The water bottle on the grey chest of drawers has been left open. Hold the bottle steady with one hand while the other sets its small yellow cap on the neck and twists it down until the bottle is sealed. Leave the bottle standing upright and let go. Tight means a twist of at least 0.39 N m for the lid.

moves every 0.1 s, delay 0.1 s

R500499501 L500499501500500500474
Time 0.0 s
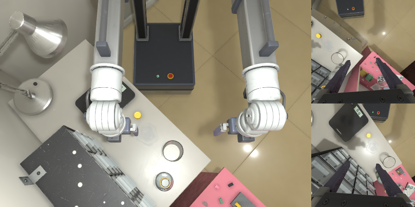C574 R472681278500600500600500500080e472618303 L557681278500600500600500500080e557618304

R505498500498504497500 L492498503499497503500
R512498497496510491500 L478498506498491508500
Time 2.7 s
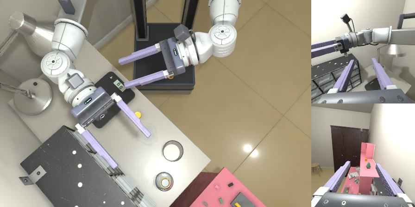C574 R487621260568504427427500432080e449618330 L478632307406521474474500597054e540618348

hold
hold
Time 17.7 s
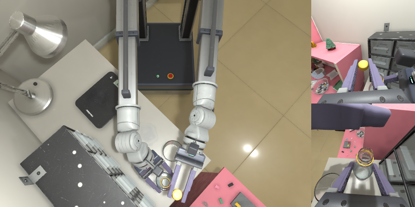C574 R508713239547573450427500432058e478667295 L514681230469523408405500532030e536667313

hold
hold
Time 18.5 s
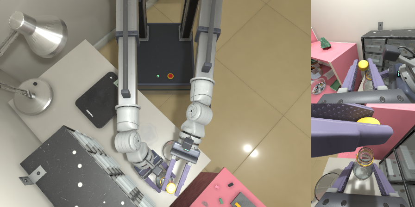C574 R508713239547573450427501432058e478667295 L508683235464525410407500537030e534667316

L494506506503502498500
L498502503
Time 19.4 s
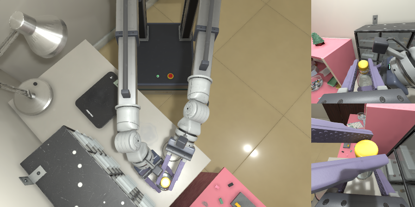C574 R508713239547573450427501432058e478667295 L505687238462532413408500540030e533667317

L500503501502500499500
L500503501502500499500
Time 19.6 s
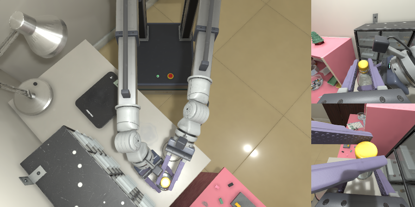C574 R508713239547573450427501432058e478667295 L505688238462533414408500540030e533667317

L500503502502500499500
L500502502502500499500
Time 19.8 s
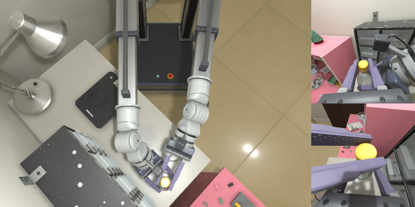C574 R508713239547573450427501432058e478667295 L505689238462535414408500540030e532667317

L500501501
hold
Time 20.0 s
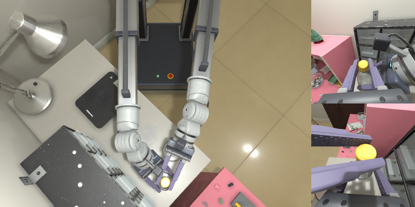C574 R508713239547573450427500432058e478667295 L505689238463536414408500540030e532667317

hold
L499501502501508500500
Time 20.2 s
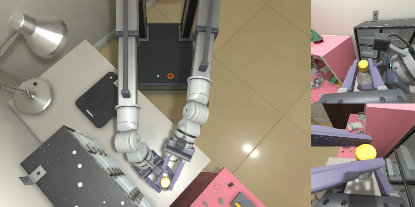C574 R508713239547573450427501432058e478667295 L505689238463536414408500540030e532667316

L498501503501517500500
L497501503501524500500
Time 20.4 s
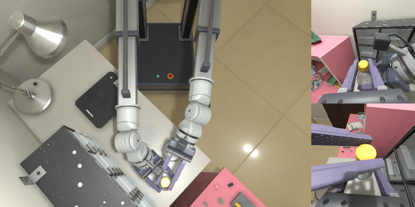C574 R508713239547573450427500432058e478667295 L505689238457536417411500546030e534667316

L497501503501528500500
L496501504501530500500
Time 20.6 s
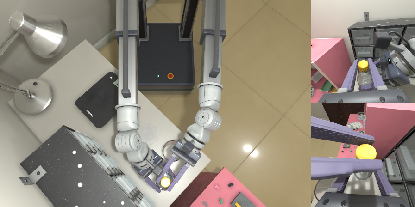C574 R508713239547573450427500432058e478667295 L504689238443536426421500561030e540667311

L497500504501529500500
L497500505500527500500
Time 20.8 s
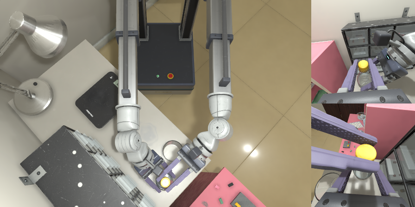C574 R508713239547573450427500432058e478667295 L504689239432536436431500572030e547667304

L498500505500525500500
L498500505501524500500
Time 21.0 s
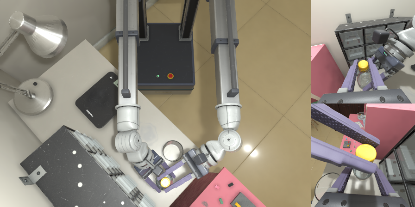C574 R508713239547573450427500432058e478667295 L503689239420536453450501586030e553667296

L499500504501523500500
L499500504501520500500
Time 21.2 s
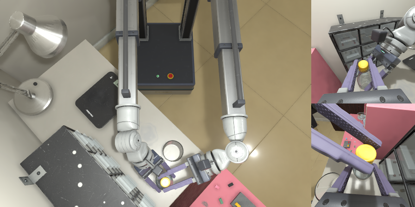C574 R508713239547573450427500432058e478667295 L503690240413536467464500593030e557667288

L499500504501516500511
L500500503500510500500
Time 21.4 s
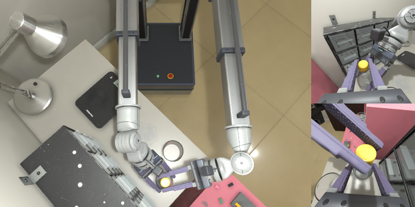C574 R508713239547573450427500432058e478667295 L503690240409536478477500597030e559667280

L500500503
hold
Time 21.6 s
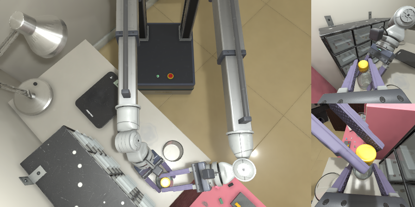C574 R508713239547573450427500432058e478667295 L503690240408536484483501598030e560667276

L500499502501500500500
hold
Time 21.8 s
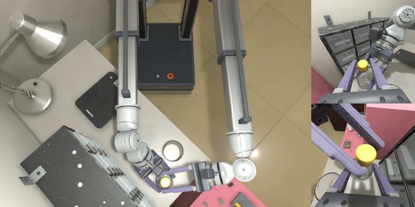C574 R508713239547573450427500432058e478667295 L503690241408536484483501599041e560667276

L500498501500499500500
L500498500500495500500
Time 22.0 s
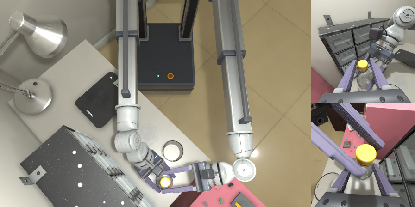C574 R508713239547573450427501432058e478667295 L503690241408536484483500598041e560667276

L500497500500489501500
L500497499500483501500
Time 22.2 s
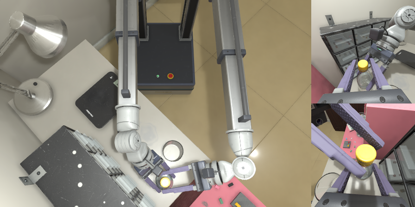C574 R508713239547573450427501432058e478667295 L503690241409536482480500598041e560667277

L500498499500480500500
L500499499500478500500
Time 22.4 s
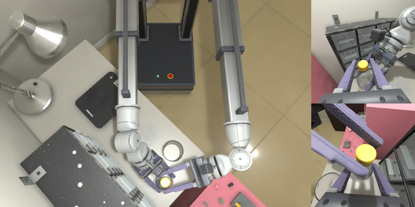C574 R508713239547573450427501432058e478667295 L503689240412536468466499594041e558667283

L501499499500476500500
L502498498500474500500
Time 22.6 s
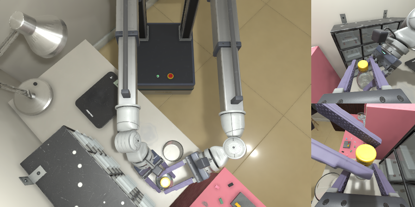C574 R508713239547573450427501432058e478667295 L503690240416536459456499590041e555667291

L502499498499473499500
L502499498500470499500
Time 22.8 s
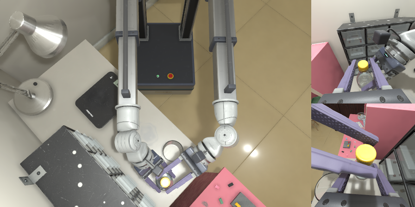C574 R508713239547573450427501432058e478667295 L503690239425536444440499580041e551667299

L503499499500469500482
L503498500500473500500
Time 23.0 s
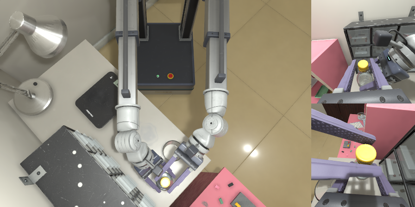C574 R508713239547573450427500432058e478667295 L504690238442536427422499562041e544667307

L503498500499479500477
L502498500499487500500
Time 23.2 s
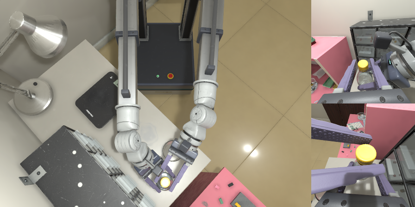C574 R508713239547573450427501432058e478667295 L505690238453536420414499550041e537667314

hold
hold
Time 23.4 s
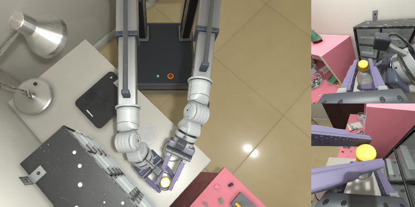C574 R508713239547573450427501432058e478667295 L505689238462536415409500541032e533667316

L500499501500502500500
L499499502500508500500
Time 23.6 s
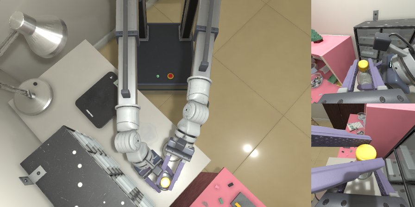C574 R508713239547573450427501432058e478667295 L505689238463536414408500540030e532667317

L498499502500516500500
L497499502500523500500
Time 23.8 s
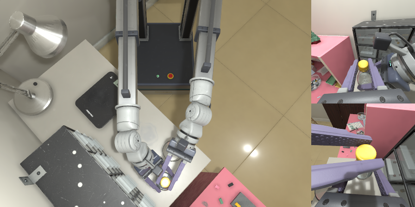C574 R508713239547573450427501432058e478667295 L505690238459536416410500544030e534667316

L497499503500528500500
L497499504500529500500
